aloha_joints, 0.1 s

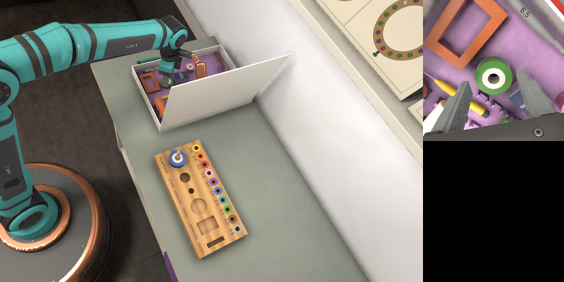R joints -5 9 104 0 67 55, 721 57 827, 0 0 -100, 77 64 0, 56. Camera 230 -516 1743, 43 25 -87, 74 -64 18
[-0.086, 0.153, 1.808, -0.001, 1.176, 0.959, 0.51]

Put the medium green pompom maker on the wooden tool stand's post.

[-0.085, 0.164, 1.830, -0.001, 1.143, 0.958, 0.51]
